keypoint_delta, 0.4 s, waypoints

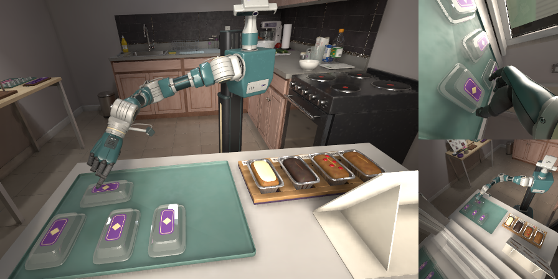R -363 433 557, -51 86 -9, 15 -1 -99, 54, tips 15 0 125, 15 94 125, 6 43 74, -10 40 66, -21 39 59. Base. Camera 516, -2 49 87, 100 4 0

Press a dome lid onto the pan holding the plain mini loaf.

R501515501498500503499499494t500500500i500500500m500500500r500500499l500500500 B500500500
